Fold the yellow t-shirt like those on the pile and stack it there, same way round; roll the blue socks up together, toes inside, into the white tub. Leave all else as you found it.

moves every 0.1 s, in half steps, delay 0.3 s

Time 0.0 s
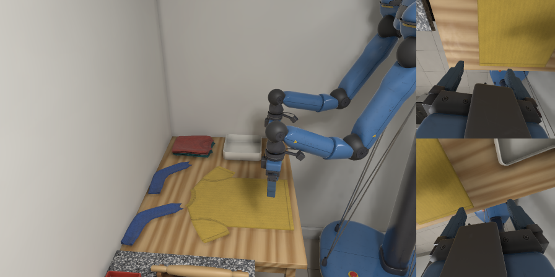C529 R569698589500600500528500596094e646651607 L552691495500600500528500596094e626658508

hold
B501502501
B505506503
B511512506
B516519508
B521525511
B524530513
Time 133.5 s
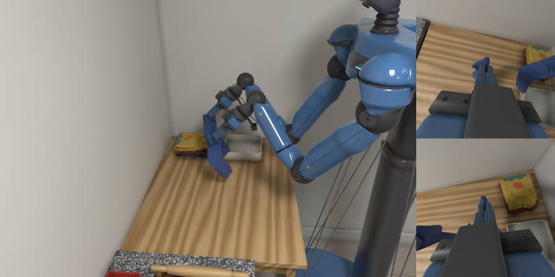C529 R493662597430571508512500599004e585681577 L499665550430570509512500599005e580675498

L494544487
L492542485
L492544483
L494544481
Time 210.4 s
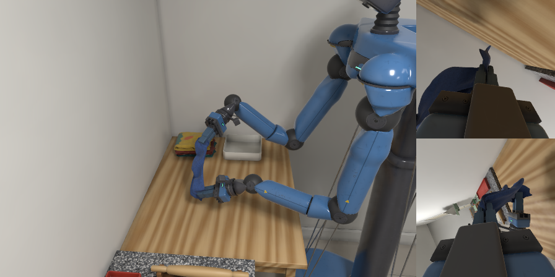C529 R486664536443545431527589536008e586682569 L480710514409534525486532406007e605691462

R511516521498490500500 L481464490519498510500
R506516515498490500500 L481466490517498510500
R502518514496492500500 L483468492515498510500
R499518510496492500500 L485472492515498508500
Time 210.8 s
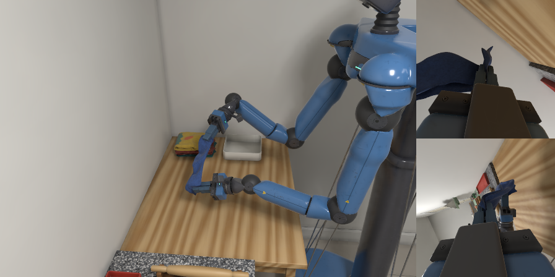C529 R490666543448542426523591535008e588683573 L476701512406522527485545412007e604691462

R497520508498492500500 L485474492515498506500
R495520505498492500500 L485478492513500507500
R492522503498494500500 L487482491511500505500
R490522501498496502500 L489486493510500503500
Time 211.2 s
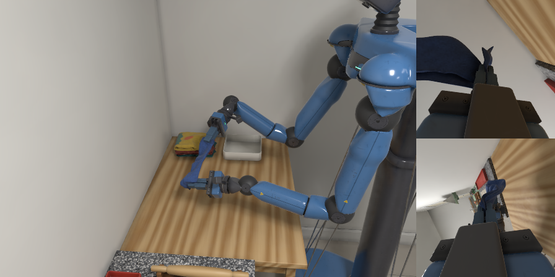C529 R491670546453540421520592534008e588682575 L472694510405512528483555418007e602691463

R492520501498496502500 L489492495508500503500
R494518501500496500500 L492496497506500503500
R496514500 L496498496
R498510498500498500500 L498498498502498500500
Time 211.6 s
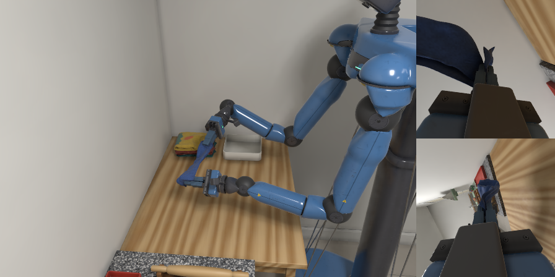C529 R489675547456538418518593533008e586682575 L469690509404507529481562424007e600691463

hold
R500500500 L500500500
hold
hold
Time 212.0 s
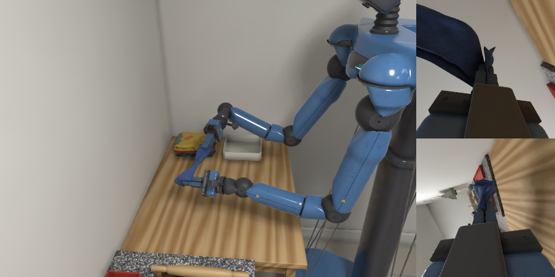C529 R488678547458538417517593533008e586681576 L468690508404505528481564425007e599690463

R500500498 L500500500508502497500
R502498496 L502500500516502496500
R501498494 L502502500521502493500
R503500492 L500504500527502489500
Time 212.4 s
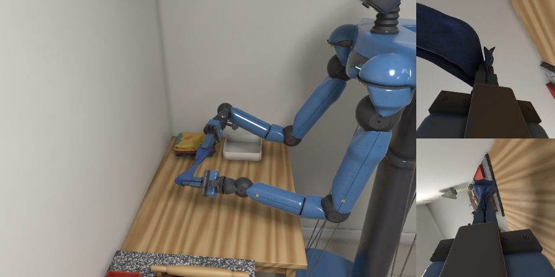C529 R487678547458538417517593533008e586681576 L468690508404505528481565426007e599690463

R503502490 L500502498531502488500
R503502490 L500502500533502488500
R503500492 L500504500533502488500
R503500492 L500502500531502490500
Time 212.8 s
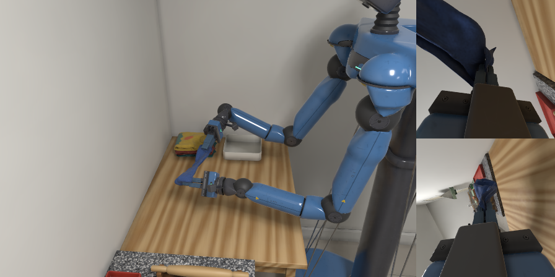C529 R488678545458538417517593534008e586681575 L468690508405506531485578440007e599690463

R501502490 L502502500531502490500
R501504490 L502504500531504488500
R503504492 L500504500531504488500
R503504492 L500502500531502488500
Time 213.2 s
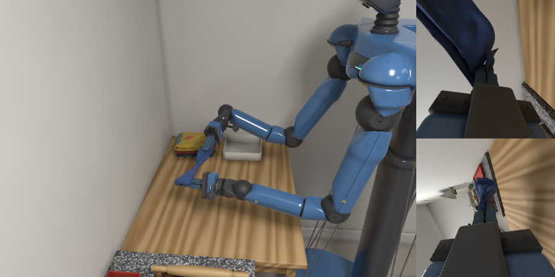C529 R488679543458538417517593533008e587682574 L468691508406505534491592461007e599690463

R503504492 L500502500531502488500
R503504492 L500502500531502488500
R503506492 L500502500531502488500
R503506494 L500502500531502488500
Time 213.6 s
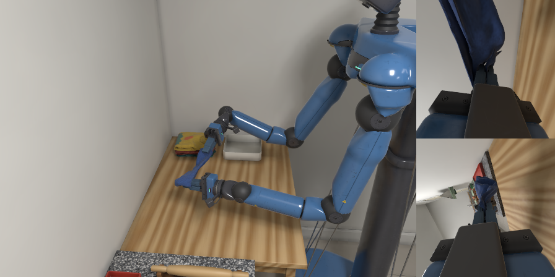C529 R489680541458538417517593534008e587682573 L468692508407506537500599484007e599690462

R503506494 L500502500531502488500
R501504492 L500502500531502488500
R501502492 L500502500531502488500
R501500492 L500502500531502488500
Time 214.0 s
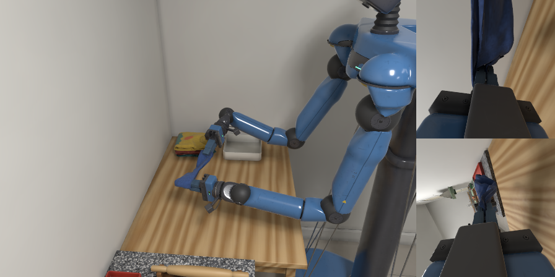C529 R489681539458538417517593533008e588683573 L468692508409505540509599508007e598690462

R501498492 L502502500531500488500
R501498492 L502504500531500488500
R501500492 L500504500531502488500
R499500492 L500502500533502490500
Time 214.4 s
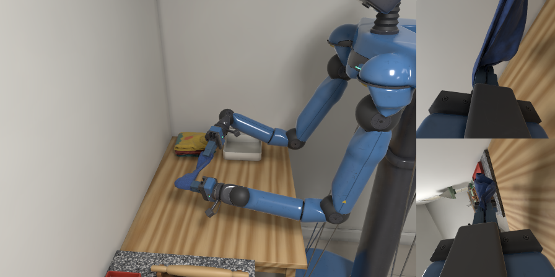C529 R489682537458538417517593534008e589683572 L468693508409503542518593532007e598690462

R499500492 L500502500531502490500
R499502494 L500504498529502489500
R499502494 L500502498525500489500
L500500500517500494500
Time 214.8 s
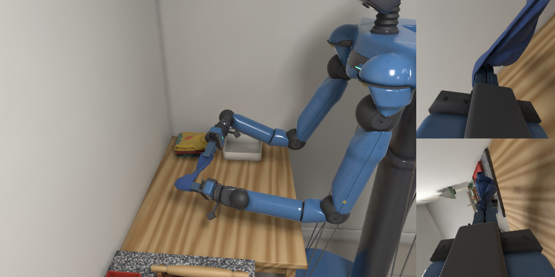C529 R489682535458538417517593533008e589683571 L468694508410500544526581553007e598690462

L500500500510500497500
hold
hold
R502500498 L502500500506500497500
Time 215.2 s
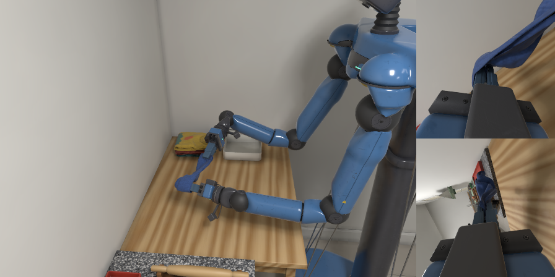C529 R489682534458538417517593533008e589683571 L468695508410499544532569565007e598690462

L502500500513502494500
R502502496 L500500500521502493500
R500504496 L500502500527500491500
R500504496 L500502500529500489500
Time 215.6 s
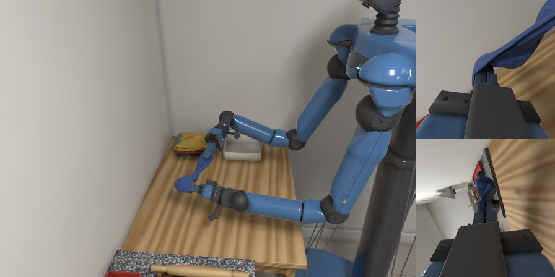C529 R489682534458538417517593533008e589683571 L468695508410499544533566568007e598690462

R500502496 L500502500531502488500
R500504498 L500502500531502490500
R500504498 L500502500529500491500
R500504498 L500502500529500489500
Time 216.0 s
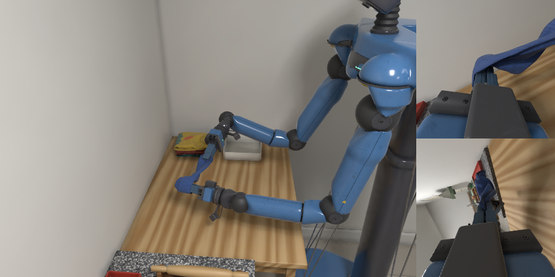C529 R489683533458538417517593534008e589684570 L468695508411497545538548579007e598690462

R500506498 L500502500529500489500
R500506500 L500502500529500489500
R500504500 L500502500529502489500
R500506500 L500502500531502488500
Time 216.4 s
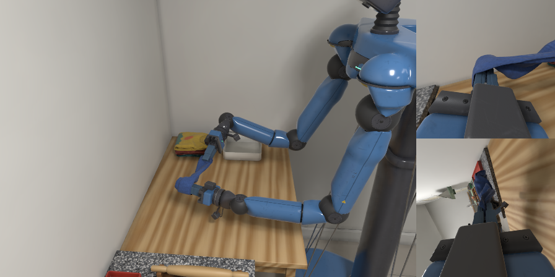C529 R489684532458538417517593533008e589684570 L468696508410494544541525588007e597690462

R500506500 L500502498531500490500
R500506500 L502502500529500491500
R500506500 L502502500529500489500
R498504502 L500502500531500488500
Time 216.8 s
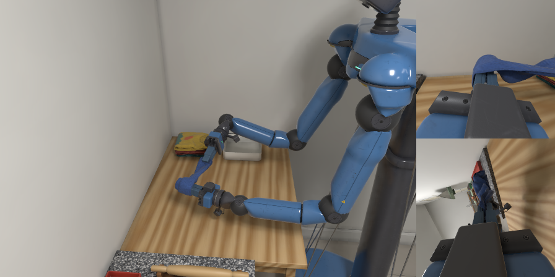C529 R488686532458538417517593533008e590684570 L468696508410492543543500590007e597690462

R498502502 L500502500531500488500
R498500502 L500502500529500489500
R498498500 L500502500529500491500
R498498500 L500502498529500491500
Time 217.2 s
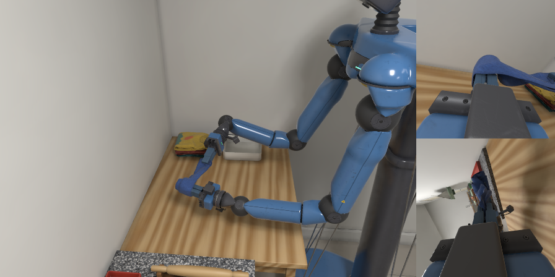C529 R488687532458538417517593533008e590684570 L468697508409490541542476587007e597690462

R498498500 L500502498529500489500
L500502498523500491500
L500500500517500494500
R500500502 L500500500
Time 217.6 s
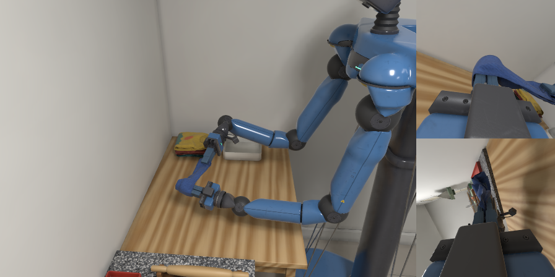C529 R487687532458538417517593533008e589684570 L468697508408489539539454580007e597690463

hold
R500498502
hold
hold
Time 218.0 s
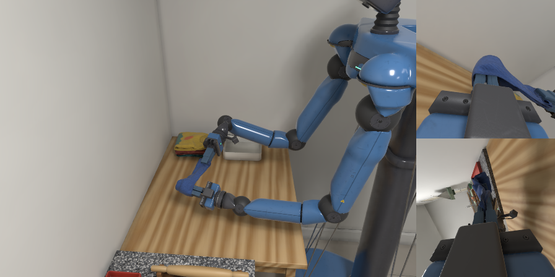C529 R487687532458538417517593533007e589683570 L468698508408488537537444574007e597690463

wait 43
R500498500 L500498498512502497500
R498498496 L500498498523502491500
R497498494 L500500500535504486500
R495498495 L500500500542506483500
R495498493 L500498498546506482500
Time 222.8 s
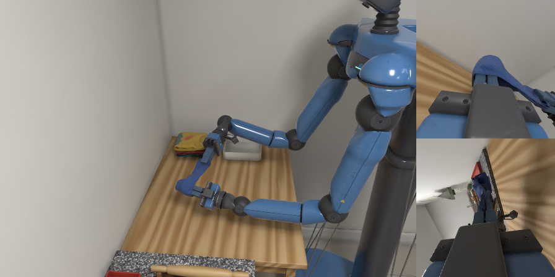C529 R487687532458537417517593533007e589683570 L468698508408488537537439570007e597690463

R495500493 L500498498548506480500
R495502493 L500500500548506480500
R495502493 L500500500548506480500
R495502495 L500498500548506480500
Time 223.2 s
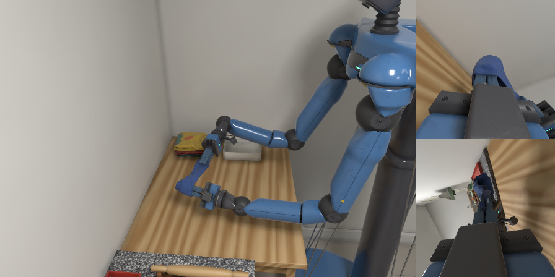C529 R485687530458537417517593533007e588683569 L468698508408488537529416545007e597690463

R493504495 L500498498548506482500
R493504495 L500500498548506482500
R495504495 L500500498548506480500
R495504495 L500500500548506480500
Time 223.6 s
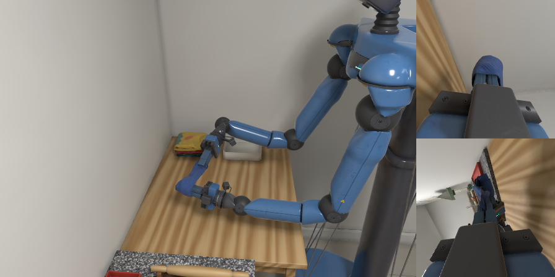C529 R484688528458537417517593533007e587682569 L468698508408489537516402510007e597690463

R496502496 L500498500548506480500
R495498495 L500498500550506480500
R495496493 L500500498550506480500
R495498493 L500500498548506482500
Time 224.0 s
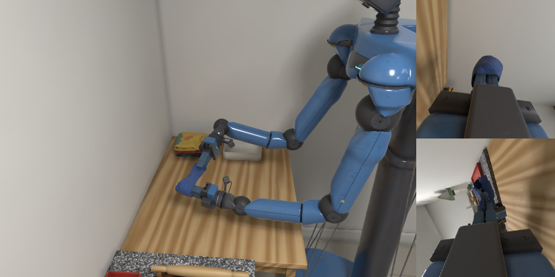C529 R482689527458537417517593533008e585682568 L468698508408489537501404474007e597690463

R495498495 L500500498548504482500
R495498495 L500500498548506480500
R495498493 L500498500548506480500
R493500493 L500498498548506480500
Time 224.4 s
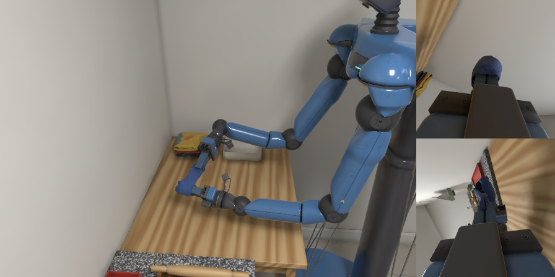C529 R481689525458538417517593533008e584681568 L468698508408488537486421441007e597690463

R493502493 L500500498548506480500
R495502495 L500500498548506480500
R495502495 L500500498548506480500
R495504495 L500500498548506480500
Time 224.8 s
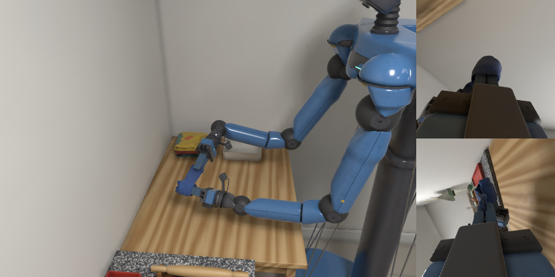C529 R479689523458537417517593533008e583681567 L468698508408489537473450418007e597690463

R496506496 L500500498548504482500
R496504498 L500498498539504485500
R498502500 L500498498527504489500
L500500498515502494500
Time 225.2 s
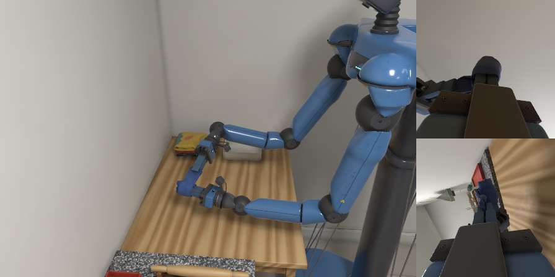C529 R478690521458538417517593533008e582680567 L468698508408489537464487408007e597690463

R500500502 L500500498
hold
hold
hold
